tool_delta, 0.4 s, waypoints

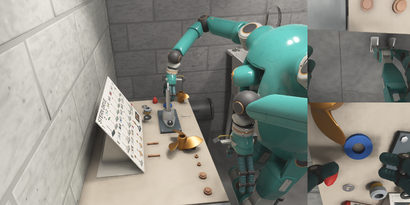R 41 607 1163, -20 97 -10, 24 -5 -97, 54, tips 0 -36 134, 12 35 135, -12 35 134. L 231 546 547, 0 100 0, -5 0 100, 126, tips 0 75 145, 12 -74 147, -12 -74 147. Base. Camera 1453, -3 47 88, 100 5 0

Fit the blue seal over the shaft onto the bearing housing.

R511499542500500500501t500500500i500499500m500500500 L500500500 B500500500
